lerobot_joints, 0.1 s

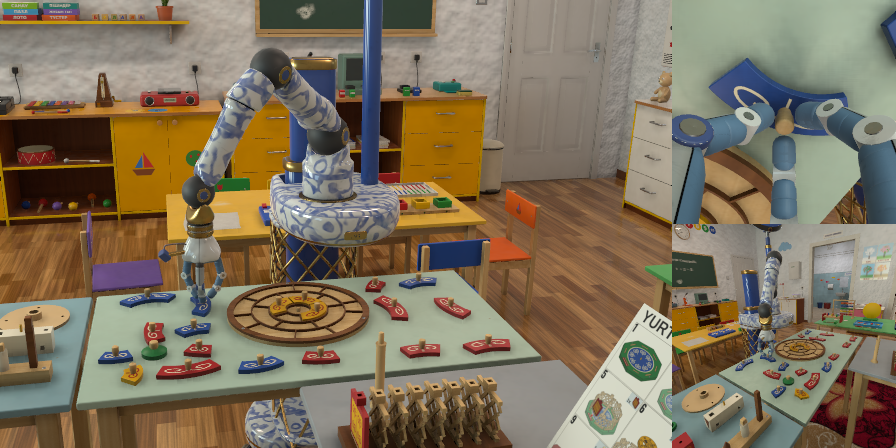R joints 38 49 -18 105 26 30 117, 316 -358 779, -1 0 -100, -99 16 1, 19, tips 0 -17 146, 15 9 146, -16 9 146. Torso joints 531. Base. Camera 1965 -417 1480, -93 21 -31, 22 98 1
{"j1.pos": 38.0, "j2.pos": 49.3, "j3.pos": -18.2, "j4.pos": 105.3, "j5.pos": 25.7, "j6.pos": 30.4, "j7.pos": 116.6, "grip.pos": 14, "thumb_x.pos": 0.0, "thumb_y.pos": -16.7, "thumb_z.pos": 146.3, "index_x.pos": 15.5, "index_y.pos": 9.1, "index_z.pos": 146.3, "middle_x.pos": -15.7, "middle_y.pos": 9.1, "middle_z.pos": 146.3, "t1.pos": 531.4, "forward.pos": 0.0, "left.pos": 0.0, "turn_left.pos": 0.0}

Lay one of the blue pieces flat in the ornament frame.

{"j1.pos": 38.2, "j2.pos": 49.8, "j3.pos": -17.9, "j4.pos": 105.4, "j5.pos": 26.0, "j6.pos": 29.7, "j7.pos": 116.3, "grip.pos": 8, "thumb_x.pos": 0.0, "thumb_y.pos": -12.7, "thumb_z.pos": 146.3, "index_x.pos": 11.5, "index_y.pos": 7.0, "index_z.pos": 146.3, "middle_x.pos": -11.6, "middle_y.pos": 7.1, "middle_z.pos": 146.3, "t1.pos": 531.5, "forward.pos": -0.1, "left.pos": 0.0, "turn_left.pos": 0.0}
